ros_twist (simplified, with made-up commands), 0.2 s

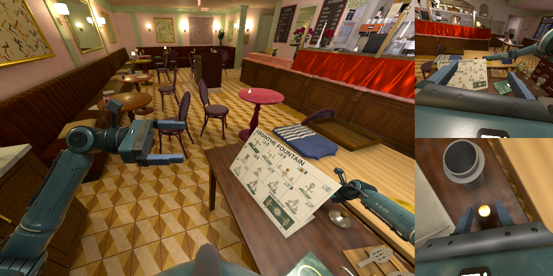R 528 -551 804, 51 3 -86, 6 -100 1, 49. L 402 69 1225, 9 -99 -7, -99 -9 -11, 110. Base. Head 0 36. Camera 117 0 1438, 81 0 -59, 0 -100 0

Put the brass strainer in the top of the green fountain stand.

right_twist: {linear: {x: -0.002, y: -0.001, z: -0.032}, angular: {x: 0.00, y: 0.00, z: 0.00}}
right_gripper: {position: 0.049}
left_twist: {linear: {x: 0.000, y: 0.000, z: 0.000}, angular: {x: 0.00, y: 0.00, z: 0.00}}
left_gripper: {position: 0.110}
cmd_vel: {linear: {x: 0.000, y: 0.000}, angular: {z: 0.00}}
head: {pan: 0.00, tilt: 0.00}
